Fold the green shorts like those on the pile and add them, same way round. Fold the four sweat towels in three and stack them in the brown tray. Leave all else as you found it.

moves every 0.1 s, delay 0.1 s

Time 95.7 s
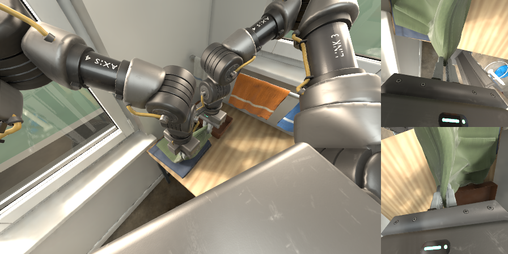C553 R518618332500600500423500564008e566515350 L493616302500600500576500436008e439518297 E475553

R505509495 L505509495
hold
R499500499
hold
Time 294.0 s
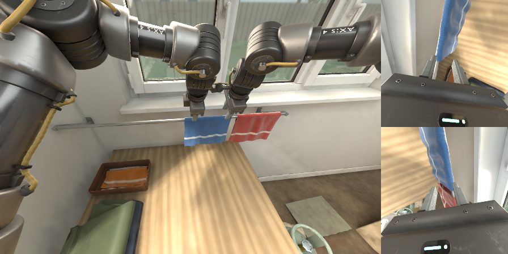C539 R538579370495590544491456589038e590505305 L502579367495590544509544411040e451502313 E503539

hold
hold
hold
hold
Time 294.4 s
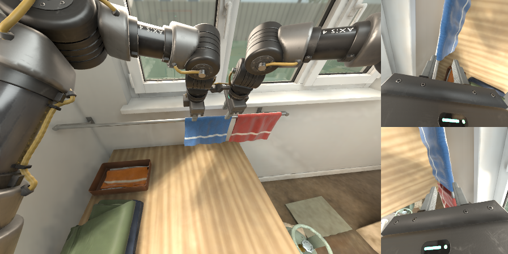C539 R538579370495590544491456589038e590505305 L502579367495590544509544411040e451502313 E503539

hold
R501503506499500500500 L500504506499500500500
R502507513499500500497 L502507512498500500497
R503512518498500499500 L503512517498500499500
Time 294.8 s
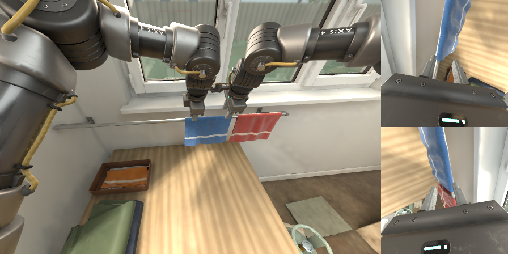C539 R539580372495590543491457590038e590506307 L503580369495590543509543410039e452503314 E503539

R503514519498500499500 L503514518498500499496
R502515517498500499500 L501516516498501499500
R500516514498501500500 L500517513497500500500
R499518511497501500500 L499518510497500500500
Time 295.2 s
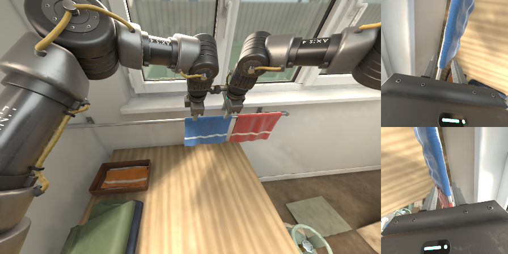C539 R539585378496591540491460591035e587510309 L503585374496591540508540409035e454507316 E503539

R499520509 L500519509
R500520507498500500500 L499520507499500499500
R500517505 L500518505
R500511502 L499511502
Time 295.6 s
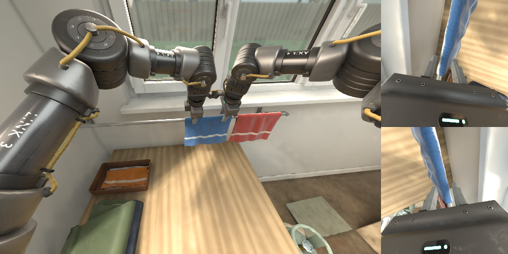C539 R539593382497593537492463592035e584515313 L503593378497593538509538408035e455513319 E503539

R499504500
L500500499
hold
hold
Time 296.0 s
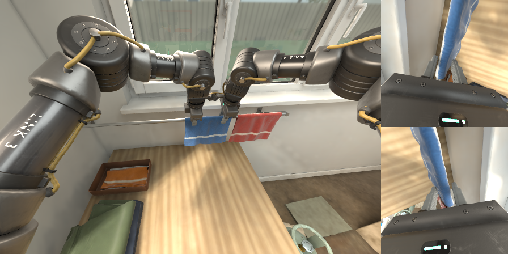C539 R539595382496593537492463592035e584517314 L503595378497593538509538408035e455515321 E503539

hold
hold
L500499501
hold
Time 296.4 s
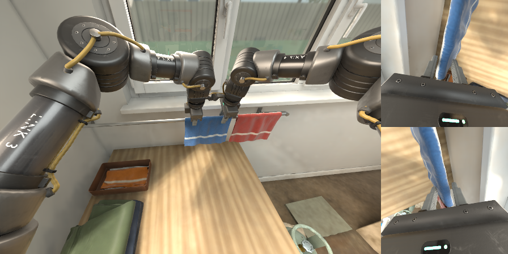C539 R539595382496593537492463592035e584517314 L503595378497593538509538408035e455515320 E503539

hold
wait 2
R500501498 L500501498
R500501495 L500501496
R500501495 L500501497
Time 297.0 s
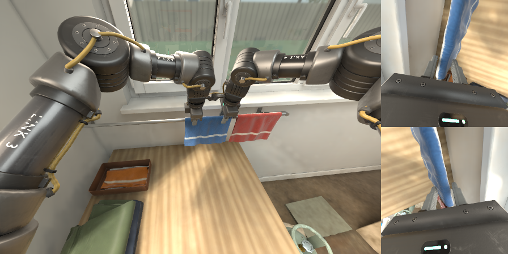C539 R539595381496593537492463592035e584517314 L503595378497593538509538408035e455515320 E503539

R500501496
hold
R500501498 L500501500
R500503499 L500503500
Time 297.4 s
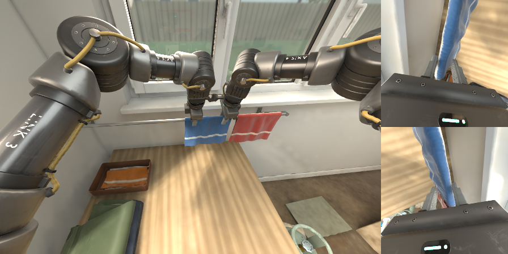C539 R539595380496593537492462592036e585517314 L503595378497593538509538408035e455515321 E503539

R500505499 L500505500
R500507500 L500506500
R501507501 L500506501
R501508501 L500506501
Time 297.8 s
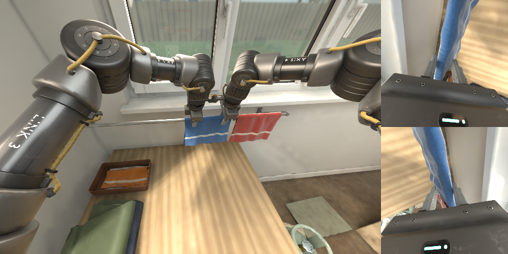C539 R539597381496593538492462592036e585517314 L503597378497593538509538408035e455516321 E503539

R500507500 L500506501
R500507500 L500506501
R500507500 L500506501
R500507500 L500507500
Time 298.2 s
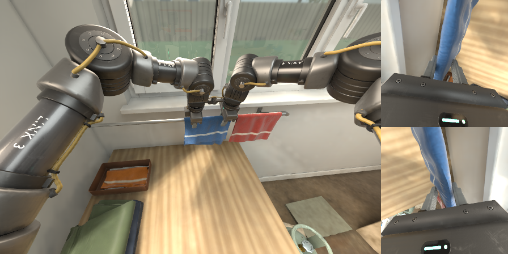C539 R539599382496593538492462592036e585519315 L503600379497593538509538408035e455518322 E503539

R500507500 L500507500
R500507500 L500506501
R500507500 L500506500
hold
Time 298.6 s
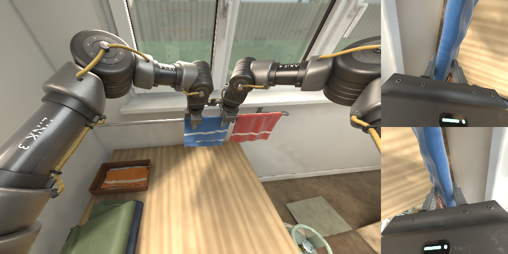C539 R539601382496593537492462592036e585521316 L503602379497593538509538408036e455520322 E503539

hold
R501501497500500500497
R501501497500500500496
R501501497500500500508
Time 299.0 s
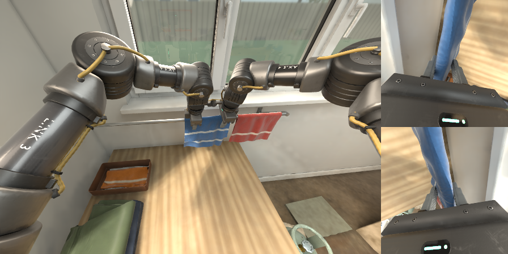C539 R539602383496593537492462592037e585521316 L503603380497593538509538408036e455520323 E503539

R501501497
hold
hold
L500500498
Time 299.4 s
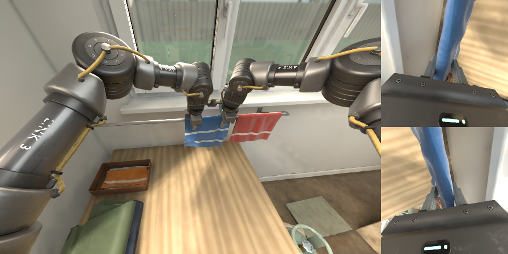C539 R539602383496593537492462592036e585522316 L503603380497593538509538408036e455520322 E503539

hold
hold
hold
hold
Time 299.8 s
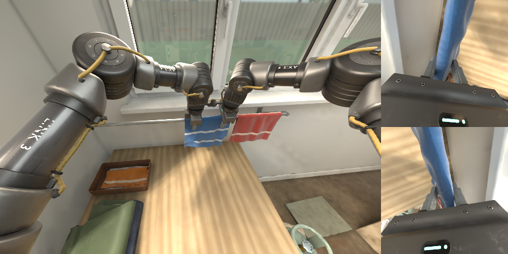C539 R539602383496593537492462592036e585522316 L503603380497593538509538408036e455520322 E503539

hold
hold
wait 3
R500500498 L500499499
R500498503 L500497504
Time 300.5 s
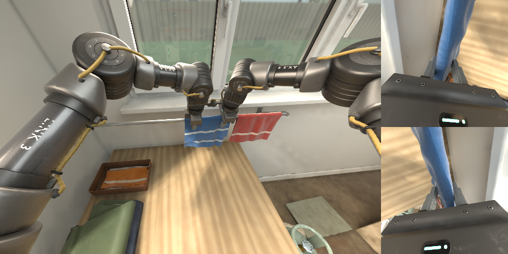C539 R539602383496593537492462592036e585522316 L503603380497593538509538408036e455520322 E503539

R499495509 L499495509
R499493514 L498494513
R499494514 L498495513
R499501499 L500501500
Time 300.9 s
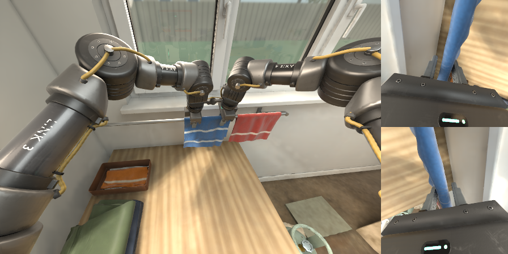C539 R539601386496593537492462592034e582522317 L503602383497593538509538408035e456521323 E503539

L500502495
hold
hold
hold
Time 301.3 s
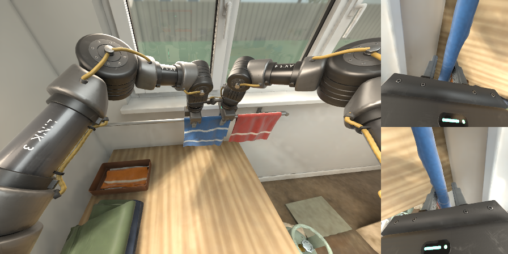C539 R538601386496593537492462592034e582522317 L503602383497593538509538408035e456521323 E503539

R500500500
hold
hold
hold
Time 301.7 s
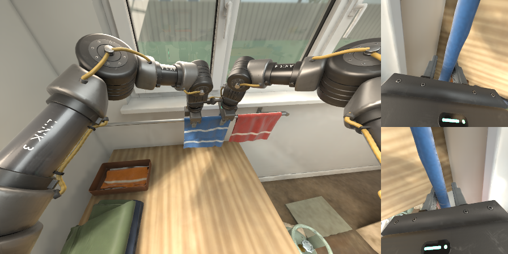C539 R539601386496593537492462592034e582522317 L503602383497593538509538408035e456521323 E503539

hold
hold
hold
hold
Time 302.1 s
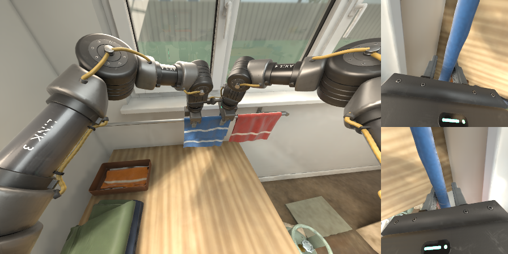C539 R539601386496593537492462592034e582522317 L503602383497593538509538408035e456521323 E503539

hold
hold
hold
hold
hold
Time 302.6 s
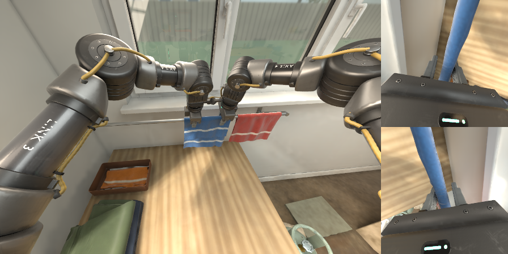C539 R539601386496593537492462592034e582522317 L503602383497593538509538408035e456521323 E503539

hold
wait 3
R500498501 L500499501
R499496503 L500497504
R499495504 L500496505
